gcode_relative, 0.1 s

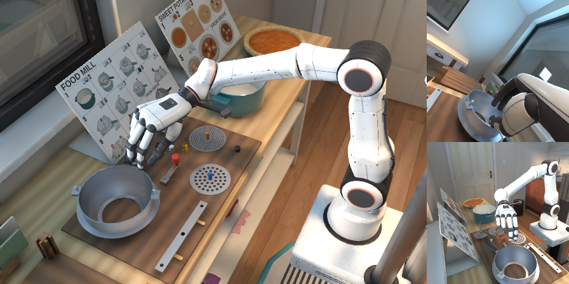R 603 249 159, 19 50 -84, 29 79 54, 22, tips 21 45 177, 34 88 178, 9 88 178, -14 57 94, -31 55 85. Camera 67 851 999, 34 -63 -70, -88 -47 -1

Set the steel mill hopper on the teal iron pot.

G91 G1 X0.2 Y-0.4 Z-4.4 A0.0 B0.0 C0.0 S22.4
